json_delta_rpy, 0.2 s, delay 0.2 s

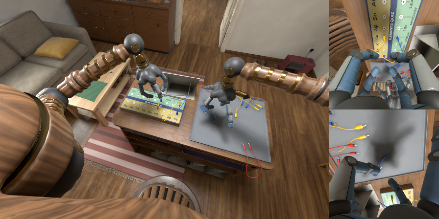R 648 -124 135, -2 -5 -100, -55 84 -4, 38, tips 0 -28 163, 146 0 157, 0 30 163, -146 0 157. L 578 226 213, 0 -31 -95, 70 68 -22, 51, tips 0 35 179, 35 0 179, 0 -35 179, -35 0 179. Base. Camera 105 23 810, 52 17 -83, 31 -95 0

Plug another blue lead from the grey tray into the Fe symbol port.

{"right": {"position": {"x": -1.3, "y": 1.3, "z": -18.3}, "rotation": {"roll": 1.0, "pitch": 0.0, "yaw": 0.9}, "grip": 0.13, "thumb": {"thumb_x": 0.0, "thumb_y": 3.5, "thumb_z": 0.1}}, "left": {"position": {"x": 1.2, "y": -14.9, "z": 5.8}, "rotation": {"roll": -3.8, "pitch": 0.0, "yaw": 0.0}}}
